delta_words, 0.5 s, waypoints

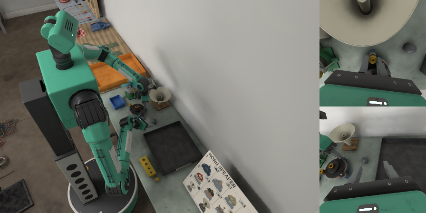R -75 1239 968, 56 64 52, 68 1 -74, 66. L -113 1310 1192, 0 100 0, 22 0 -98, 24. Base. Camera 2183, 0 75 67, 100 0 0

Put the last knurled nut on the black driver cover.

R right 20 down 10 near 80 tipaway 1 cw 11 tipleft 15 close 11 L up 2 open 8 B500500500
